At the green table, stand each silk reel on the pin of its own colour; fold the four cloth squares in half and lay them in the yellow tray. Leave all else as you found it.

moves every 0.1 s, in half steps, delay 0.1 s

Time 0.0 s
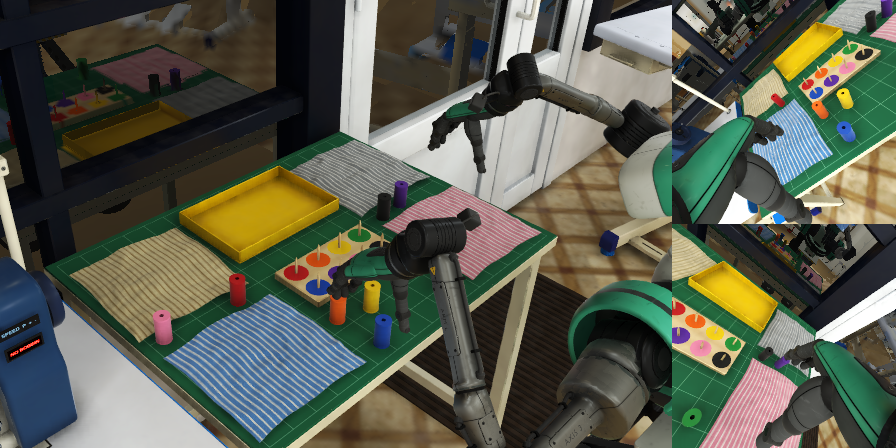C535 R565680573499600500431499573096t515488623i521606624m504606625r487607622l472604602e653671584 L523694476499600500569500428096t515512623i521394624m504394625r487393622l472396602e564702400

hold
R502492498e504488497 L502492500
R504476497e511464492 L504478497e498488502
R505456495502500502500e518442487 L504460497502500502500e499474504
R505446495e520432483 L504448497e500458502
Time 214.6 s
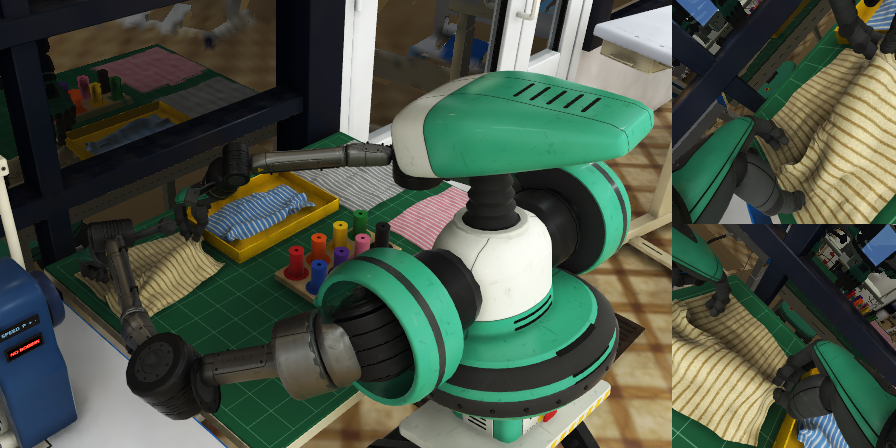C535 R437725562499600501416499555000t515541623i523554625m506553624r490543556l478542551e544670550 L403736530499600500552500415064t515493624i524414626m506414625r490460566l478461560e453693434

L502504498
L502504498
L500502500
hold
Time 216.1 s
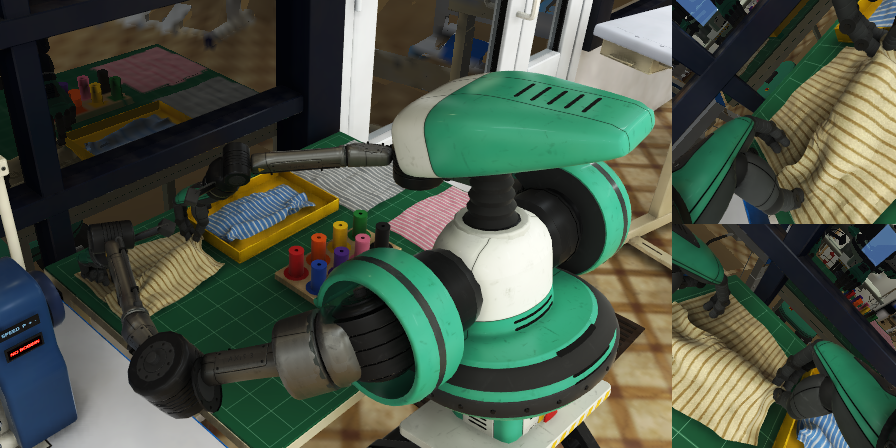C535 R438725562499600501416499555000t515541623i523554625m506553624r490543556l478542551e544670550 L403737531499600500552500415055t515489624i524418626m506419625r490460565l479461559e453693435

L500502502t501491499i499505499m500504499r500500497
L500502502t500491499i499505499m500504499r500500497l501500497
Lt500494499i500503500m500503500r500500497
Lt500497500r500500497l500500498
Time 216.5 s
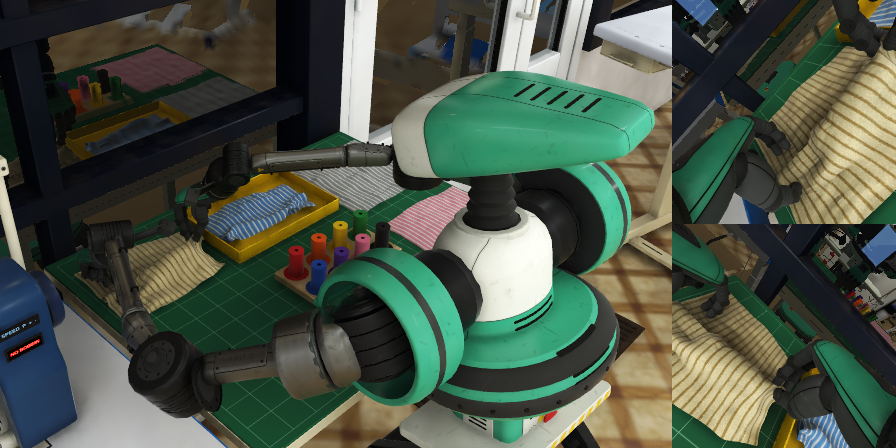C535 R438725562499600501416499555000t515541623i523554625m506553624r490543556l478542551e544670550 L403737531499600500552500415043t515482624i523423625m506424624r490460561l479461555e453693435

Li500501500r499499499l499499499
hold
Li500501500m500501500r500499502l500500501
Lt500494499i500503500m500503500r500499501
L500502502t500492499i500504500m500504500r500499499l501499499
L499502504i500504500r500499497
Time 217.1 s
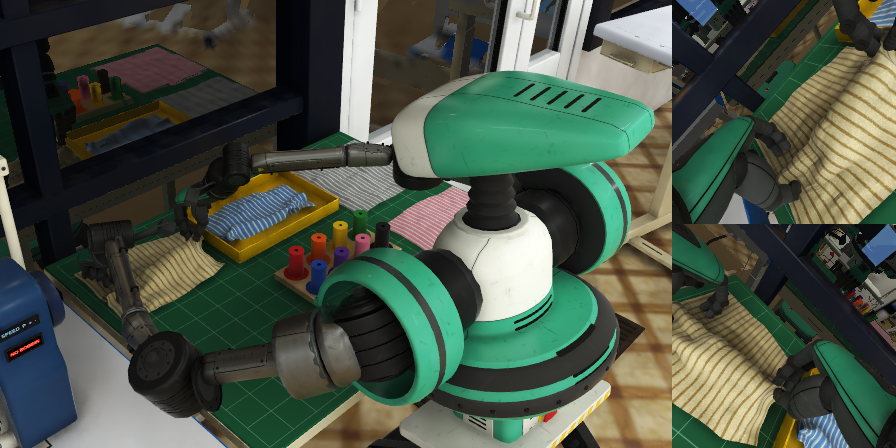C535 R438725562499600501416499555000t515541623i523554625m506553624r490543556l478542551e544670550 L403737531499600500552500415038t515479624i523425625m506427625r490459561l478460555e453693435

Lt501494500i500504500m500503500l500499498
L498500502t500498500i500503500r500499498l500499498
Ll500500499
Lt500501500i500503500m500501500r500500501l500501501
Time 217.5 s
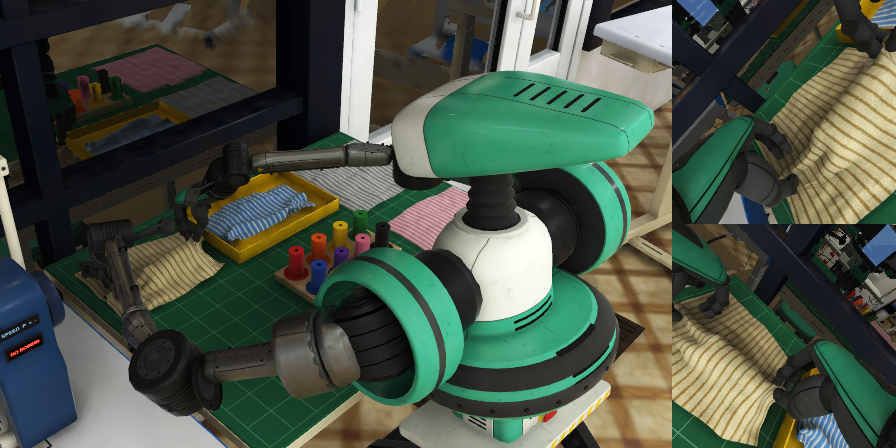C535 R438725562499600501416499555000t515541623i523554625m506553624r490543556l478542551e544670550 L402737531499600500552501415028t515473623i523428625m506430625r490458558l478459552e453693436

L500502500t500501500i500502500r500501502l500501502
Lt500502501r500501503l501501503
Lr500501503
Lr500501503l501501502
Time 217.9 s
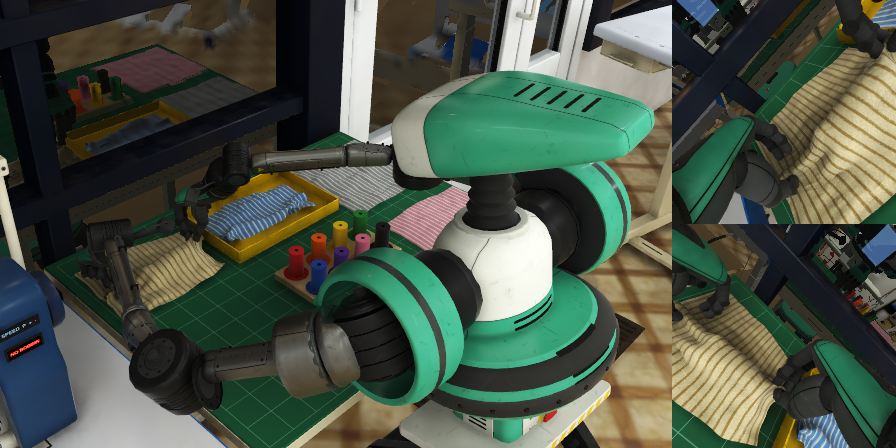C535 R438725562499600501416499555000t515541623i523554625m506553624r490543556l478542551e544670550 L402737532499600500553501415029t515474624i523429625m506431625r490459560l479460555e453693436

Lt500501500l500500502
L500502500t500496499i500504499m500503500
Lt500494498i500505499m500504499r500499498l500499498
L500502502r500500497
L499500504t500495499i500503500r500500497
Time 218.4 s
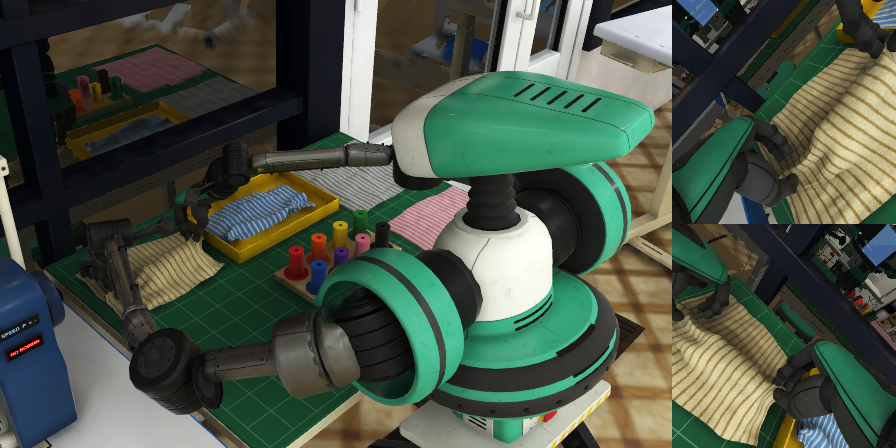C535 R438725562499600501416499555000t515541623i523554625m506553624r490543556l478542551e544670550 L402737532499600500553500415021t515470623i523432625m506434624r490459561l479460555e453693436

Lt500497500m500501500r500500497l500499498
L498500502t500497500i500502500l500499498
Lt500498500r499499498l500499498
Lt500499500
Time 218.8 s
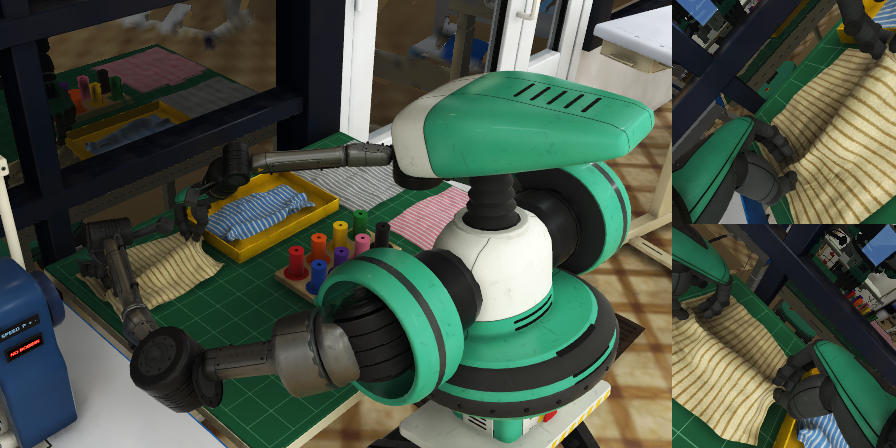C535 R438725562499600501416499555000t515541623i523554625m506553624r490543556l478542551e544670550 L402737532499600500553500415018t515468623i523435625m506435624r490459558l478459553e453693437

Lt500501501m500500501
Lt500502501r500500501l501501502
Li500499501r500500502
Lt500504501i500497501m500498501l501501502
L502502498t500510501i500492501m500492501r500501504l501501504
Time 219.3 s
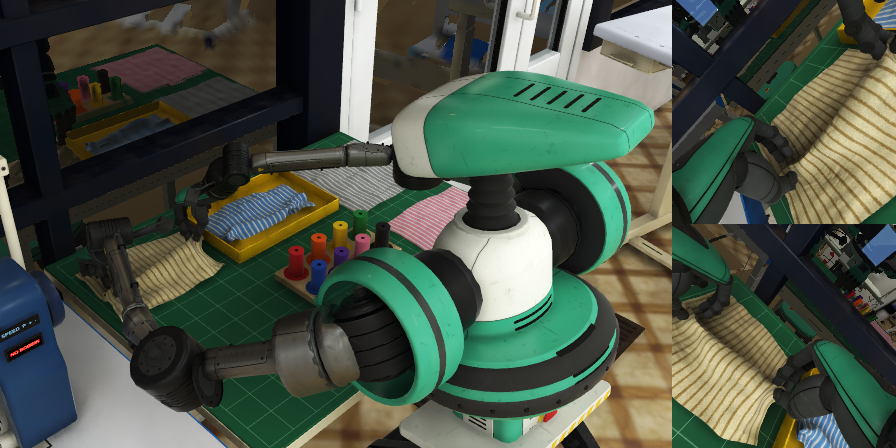C535 R438725562499600501416499555000t515541623i523554625m506553624r490543556l478542551e544670550 L402737532499600500552500415019t515469624i523435625m506435625r490458559l479459553e453693437

L503502495t500515501i500488500m500487500r500501505l500501504
L503502493t500515501i500489500m500488500r500500504l500500503
L501502496t500512500i501490500m500490500r500500502l500500502
L501502496t500510500i501493500m500494500r500500502
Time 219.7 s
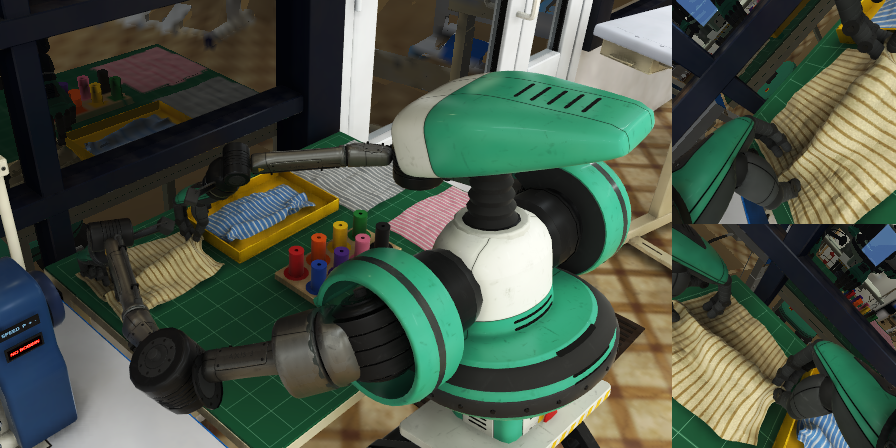C535 R438725562499600501416499555000t515541623i523554625m506553624r490543556l478542551e544670550 L402737532499600500552500415043t515481624i523423626m506423625r490459564l479460558e453693436

L503502495t500509500m500495500
L503502493l500501501
L503502493m501498500e497494492
Lt500499500
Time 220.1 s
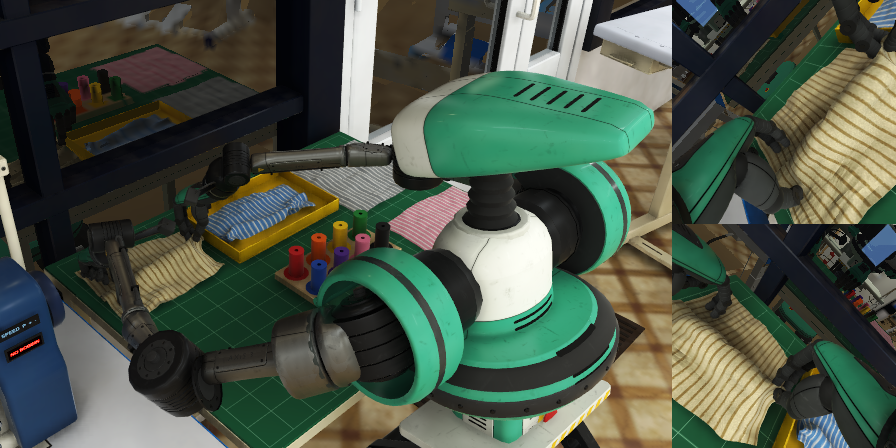C535 R438725562499600501416499555000t515541623i523554625m506553624r490543556l478542551e544670550 L403737531499600500552500415054t515487624i524418625m506418625r490459565l478461559e453693435

L501502496t500492500i499504500m500504500r500500499l501500499
Lt500489499i499506500m500505500r500500497l501499497
hold
Lm500504499r500500497l501500497
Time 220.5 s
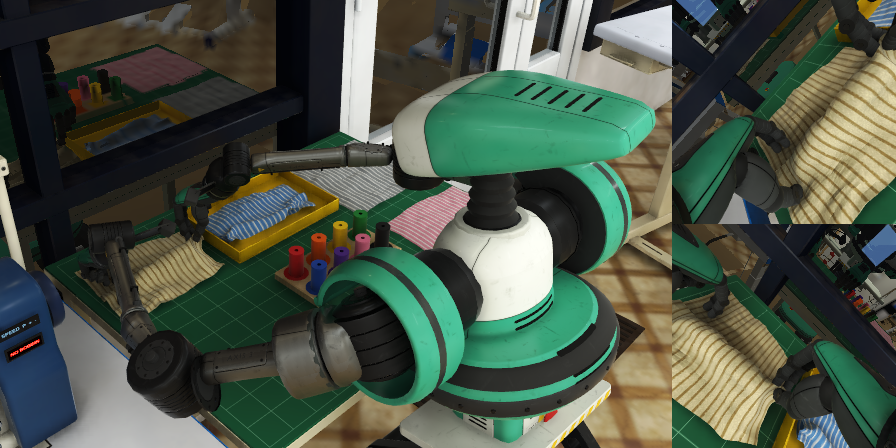C535 R438725562499600501416499555000t515541623i523554625m506553624r490543556l478542551e544670549 L403737530499600500553500415049t515484624i524420626m507419625r490459564l479461558e453692434

Li500503500m500503500r500500497l500500498
Lt500499500
L502502498t500504501i500499500m500498501r500500499
L503502495t500514502i500491501m500490501r500500502l500500502
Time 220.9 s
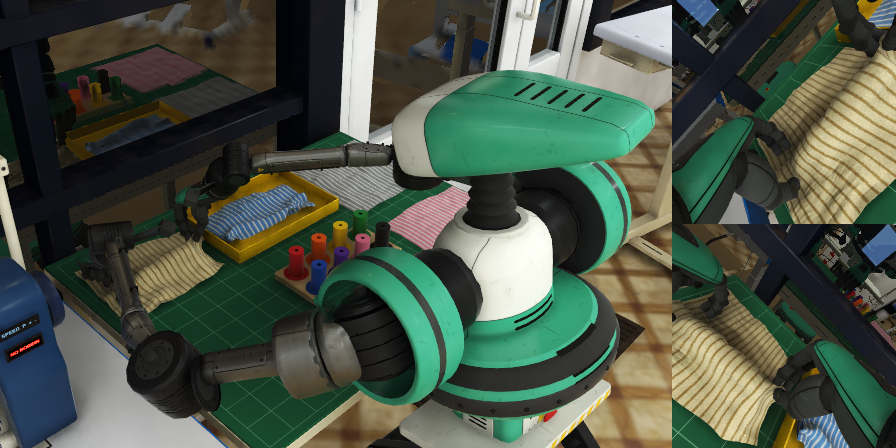C535 R438725562499600501416499555000t515541623i523554625m506553624r490543556l478542551e544670549 L403737530499600500552501415040t515477624i524421626m507423625r490459561l479460555e453693434

L503502495t500523501i500484500m500482500r500501503l500500503
L503502495t500524500i500483499m500482500r500501503l500500503
L503502493t500523498m500486499r500500502
L503502492t501517498m500495500r500500502l500500502
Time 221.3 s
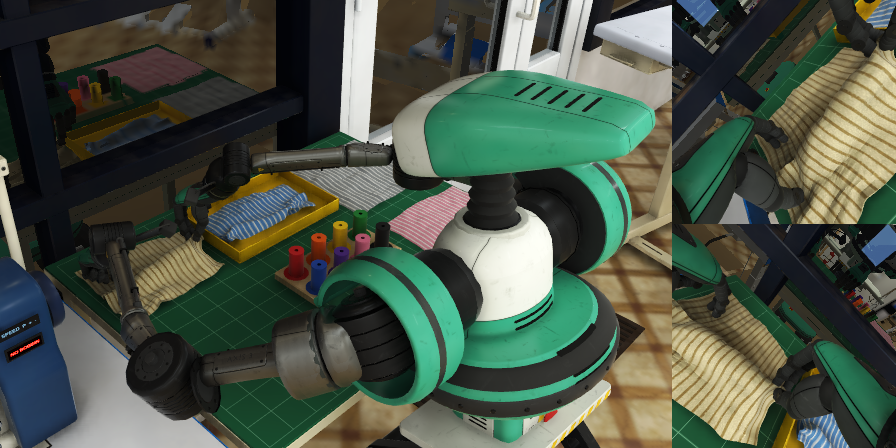C535 R438725562499600501416499555000t515541623i523554625m506553624r490543556l478542551e544670549 L404737530499600500552500415076t515497625i523405625m507406625r490460564l478460558e453693433

Lt501511498i500499500m499496500
L501500496t500502499m499498500
L503500495t500495501l501500500
L503500495t500493501i500502500m500501500
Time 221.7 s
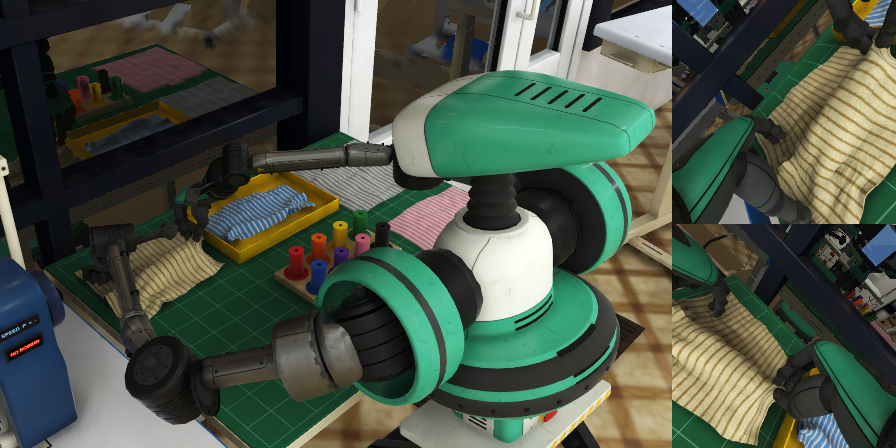C535 R438725562499600501416499555000t515541623i523554625m506553624r490543556l478542551e544670549 L404737529499600500552501415092t515510623i523403625m507401625r490460565l478461560e453693432

L503500493t500490502i500505500m500505500r500499499l501500499
Lt500491502i500505501m500506501r500500497l500500497
L501500496t500494501m500505500
L503502495t500497500i500501500m500503500r500500497
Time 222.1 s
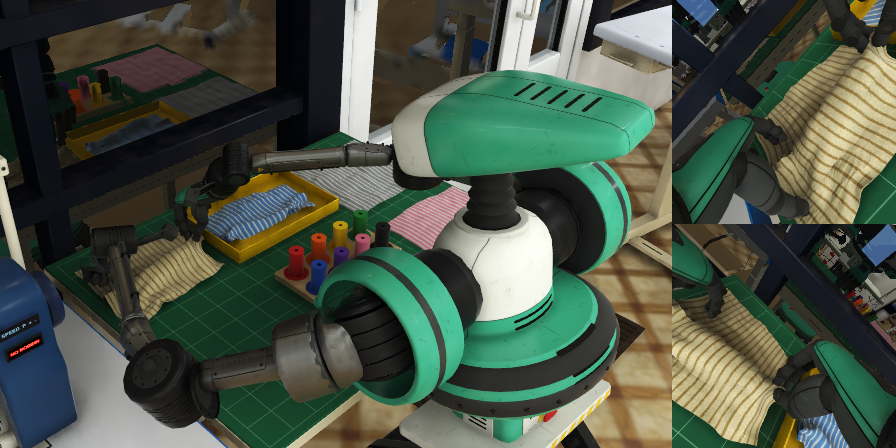C535 R438725562499600501416499555000t515541623i523554625m506553624r490543556l478542551e544670549 L405737527499600500552500415080t515501625i523407626m506404625r490460563l479460557e452693430

Lt500499500m500501500r500499498l500499498
Ll500500499
Lm500501500r500499500
Lr500500501l501501501
Lr500500502
L500498500t500496500i500503500m500503500r500500501
L500494500t500493500i500504500m500505500r500499498l500499498
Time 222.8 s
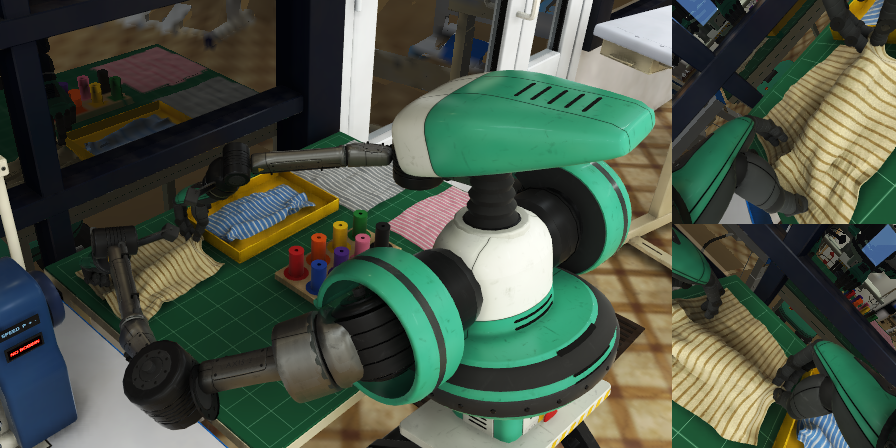C535 R438725562499600501416499555000t515541623i523554625m506553624r490543556l478542551e544670549 L405737527499600500553500415076t516499625i523408625m506406625r490460563l479461556e452693430

L500492502
L501490504t500494500i500504500m500504500r499500497l500500498
L501492506t500495500i500505500m500504500r499500497l500499498
L499496506t499502499i500502500r500501506l500501505
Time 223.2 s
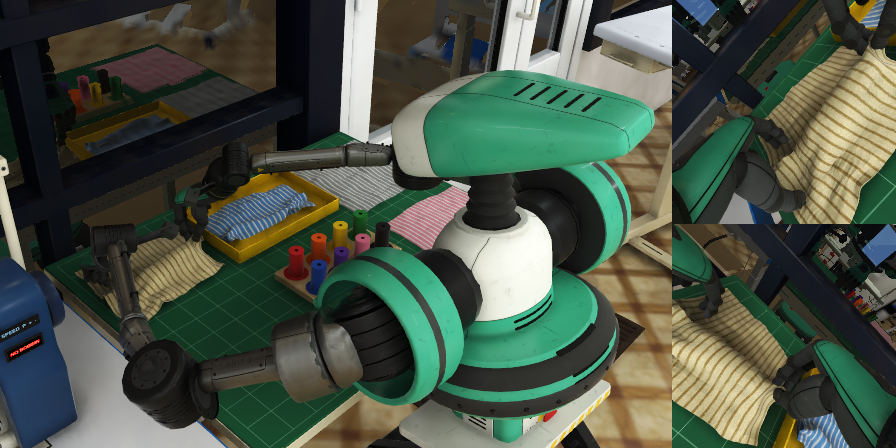C535 R437725562499600501416499555000t515541623i523554625m506553624r490543556l478542551e544670549 L405736527499600500553500415065t516492625i523412625m506411625r490459560l479460554e452693430

L499500506t499499499i500504500m500505500
L499500506t500498499m500505500
L499498504t500499500i500501500m500501500
L500498502t500494500i500503500m500503500r500500499l500500499
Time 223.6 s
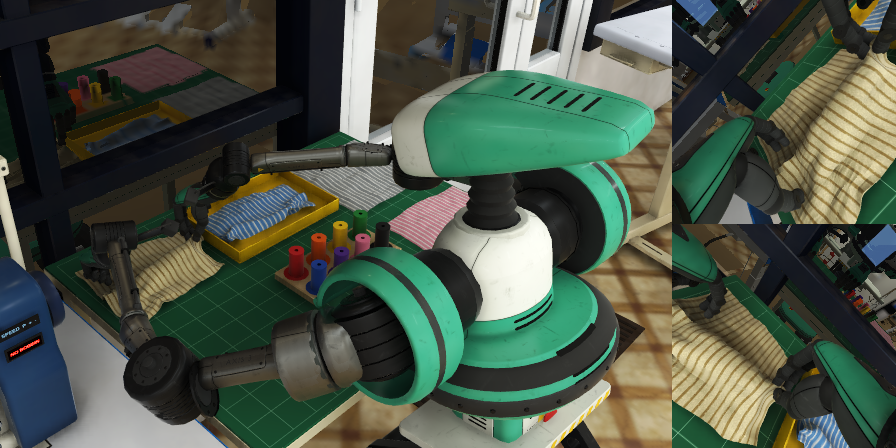C535 R437725562499600501416499555000t515541623i523554625m506553624r490543556l478542551e544670549 L405736529499600500552500415057t515490624i523417625m506417625r490460566l479461559e452692431

Lt500499500i500501500m500501500r499500500l501500500
Lt500496500i500502500m500502500
L502498498t500497500i500504500m500504500r500500501l500500501
L501498496t500496500i500505500m500505500
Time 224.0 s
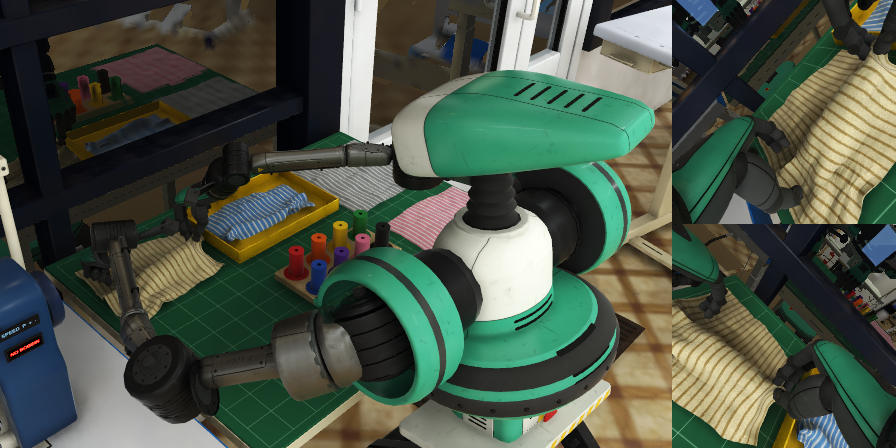C535 R437725562499600501416499555000t515541623i523554625m506553624r490543556l478542551e544670549 L405736529499600500552500415052t515486624i523419625m506419625r490460566l479461559e452692432

L501500496t500496500i500505500m500505500
L501500496i500501500m500501500
L503500495t500493499i500503499m500503499r500500498l501500498
L503500495t499500500i500501500m500501500r500499500l501500500
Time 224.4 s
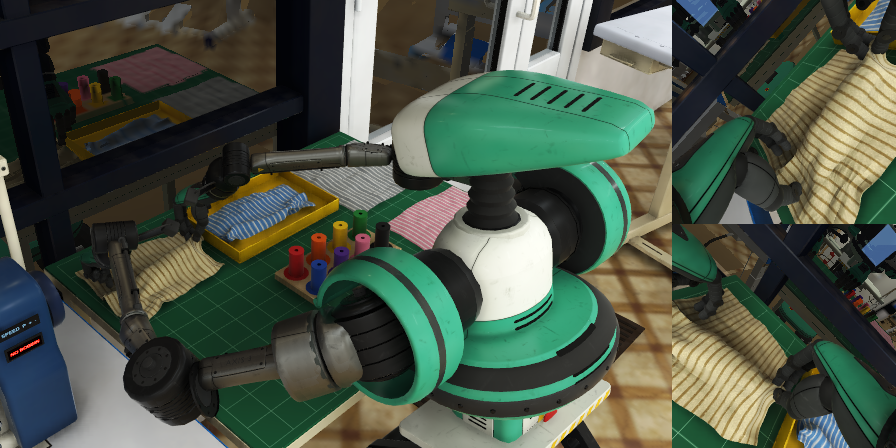C535 R437725562499600501416499555000t515541623i523554625m506553624r490543556l478542551e544670549 L405735528499600500552500415043t515482624i523424626m506424625r490460566l478461560e452692431

L501500496t500497500i500503500m500503500r500500499l500500499
Lt500503500i500499500m500500501r500500501l500500501
Lt500502500
Lm500499500
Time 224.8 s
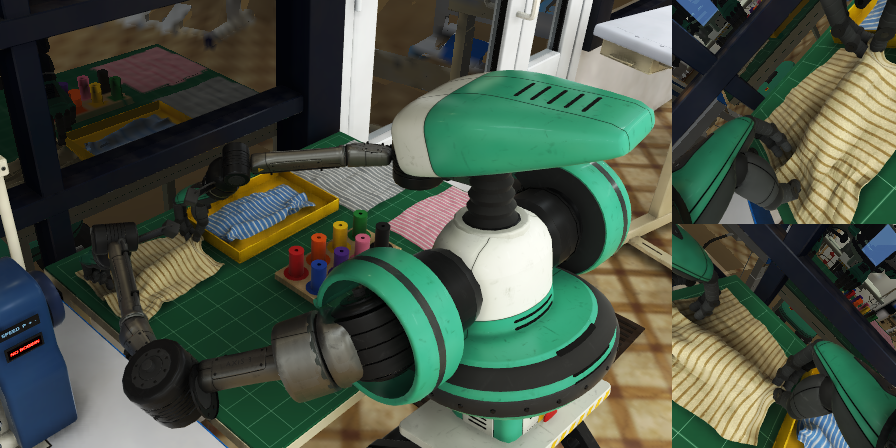C535 R437725562499600501416499555000t515541623i523554625m506553624r490543556l478542551e544670549 L405736527499600500552500415041t515481624i523425625m506425626r490460566l479461560e452693430

Lt500503500i500497500m500497499
L501498504500496500500t500508500i500492500m500492499
L499498506500492500500t500513500i500487500m500487500
L499498506t500517500i500484500m500484500
L499498504t500515500i500486500m500486500
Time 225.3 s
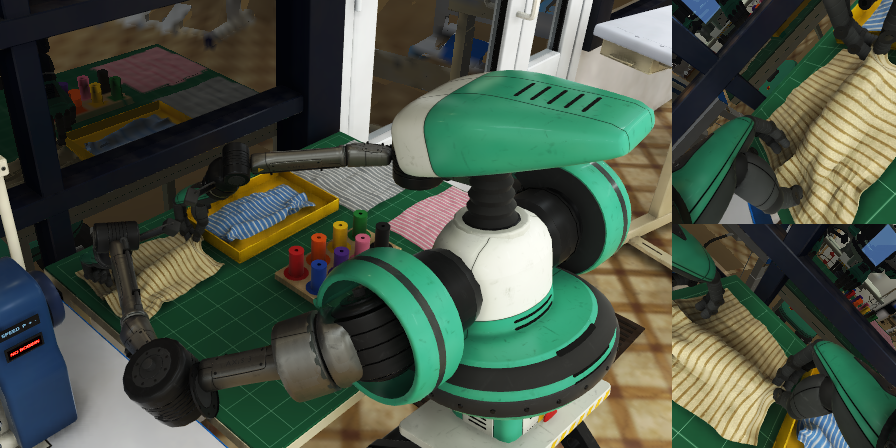C535 R437725562499600501416499555000t515541623i523554625m506553624r490543556l478542551e544670549 L405735528499600500555500417062t515491624i523414625m506414625r490460566l479461560e452693431

L499498504m500491500
L499500506
L499500506
L497498507
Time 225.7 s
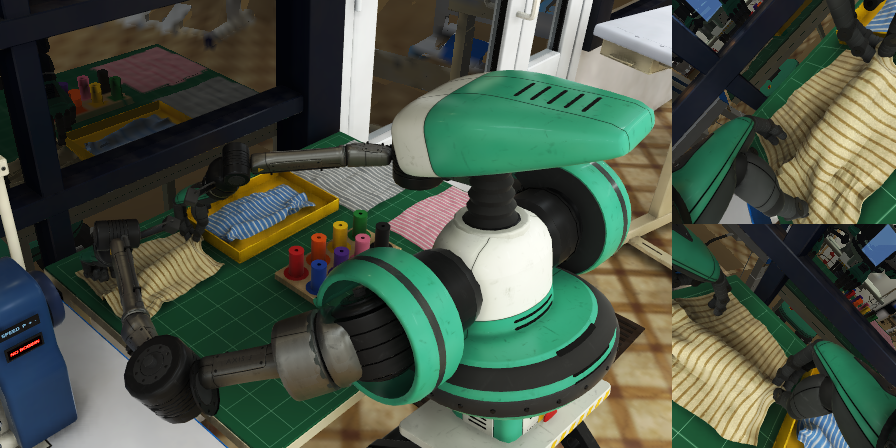C535 R437725562499600501416499555000t515541623i523554625m506553624r490543556l478542551e544670549 L405735529499600500555500417085t515503624i523403625m506403625r490460566l479461560e452693432

L497498507
L499500506
L499500504
L499500504
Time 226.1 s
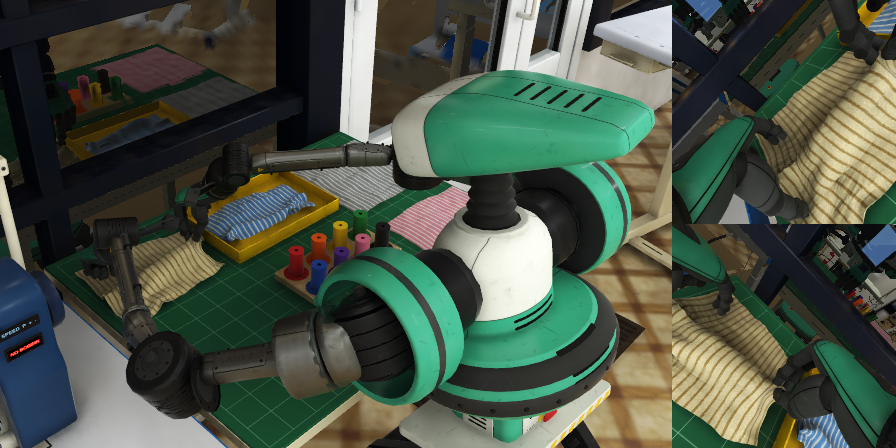C535 R437725562499600501416499555000t515541623i523554625m506553624r490543556l478542551e544670549 L404736531499600500555500417085t515504624i523403625m506403625r490460566l479461560e453693434

L499502504
L500504502
L500504500
L500504500
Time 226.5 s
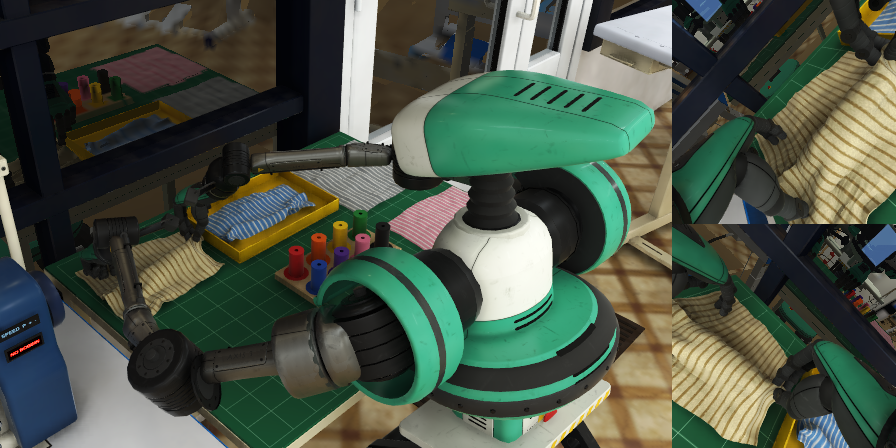C535 R437725562499600501416499555000t515541623i523554625m506553624r490543556l478542551e544670549 L404736532499600500555500417085t515504624i523403625m506403625r490460566l479461560e453693435

L500504500
hold
hold
L502500500
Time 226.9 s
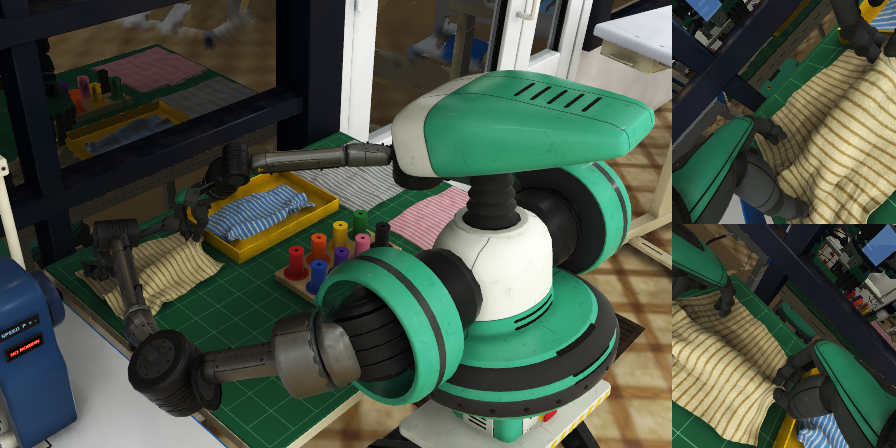C535 R437725562499600501416499555000t515541623i523554625m506553624r490543556l478542551e544670549 L404737532499600500555500417085t515504624i523403625m506403625r490460566l479461560e453693435

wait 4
L502500498t500496500i500503500m500503500
L501500496t500494500i500506500m500505500
L501498496m500505500
L503498495i500502500m500502500
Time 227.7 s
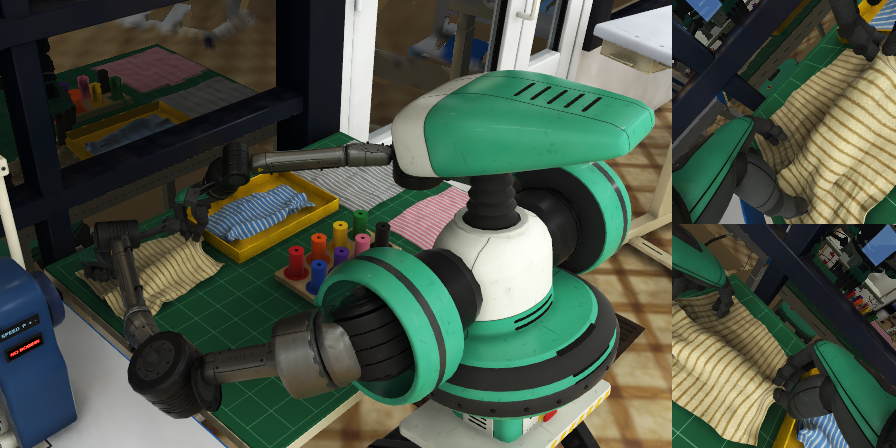C535 R438725562499600501416499555000t515541623i523554625m506553624r490543556l478542551e544670549 L404737531499600500555500417077t515499624i523407625m506406625r490460566l479461560e453693434

L503500495t500492500i500504500m500504500r500500498l500500499
L503500495t500499500i500501500m500502500r499500500l501500500
Lr500500501
Lr500500501
